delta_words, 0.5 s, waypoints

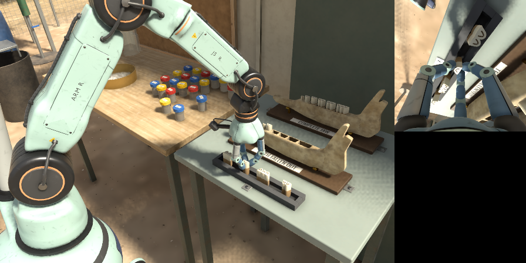R 83 596 709, -1 100 0, 72 1 70, 10, tips 0 -18 148, 9 6 147, -9 6 147. Base. Camera 647, -6 56 83, 99 10 0

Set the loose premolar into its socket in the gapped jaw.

R right 8 up 50 away 6 tipaway 0 close 10t500510496i499494498m500494499 B500500500
